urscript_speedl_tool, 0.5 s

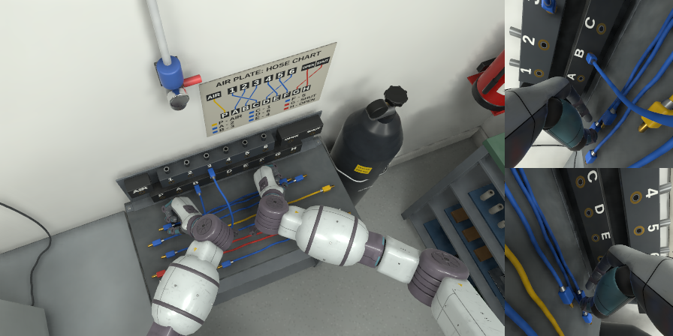R 122 1266 509, 53 76 37, -51 -5 86, 7, tips 22 39 153, 24 78 154, 9 54 93. L -225 1268 360, -56 81 -16, 35 5 -94, 6, tips 22 -39 153, 23 -77 155, 9 -54 93. Base. Camera 2059, 2 92 40, 100 -2 0

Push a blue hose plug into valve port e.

speedl(in_tool([0.000, 0.024, 0.007, 0.00, 0.00, 0.00]), a=5) # right
rq_move(241) # right
set_thumb([0.000, 0.000, 0.000]) # right
set_index([0.000, 0.000, 0.000]) # right
set_middle([0.000, 0.000, 0.000]) # right
speedl(in_tool([0.003, 0.001, 0.005, 0.00, 0.00, 0.00]), a=5) # left
rq_move(242) # left
set_thumb([0.000, 0.000, 0.000]) # left
set_index([0.000, 0.000, 0.000]) # left
set_middle([0.000, 0.000, 0.000]) # left
set_base([0.000, 0.000, 0.000])
